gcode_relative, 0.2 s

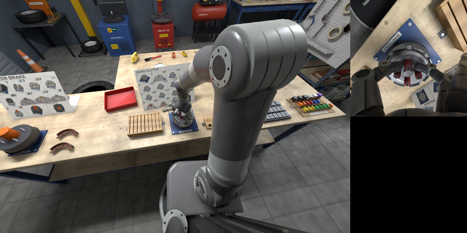R 466 95 92, 0 0 -100, 61 79 0, 27, tips 0 -27 158, 30 123 159, 0 24 160, -30 121 159. Camera 12 154 745, 58 -2 -82, -4 -100 0

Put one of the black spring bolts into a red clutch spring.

G91 G1 X0.0 Y0.0 Z0.0 A0.0 B0.0 C0.0 S27.1
M100 (index) 0.0 0.5 -1.0
M100 (ring) 0.0 1.1 -0.6
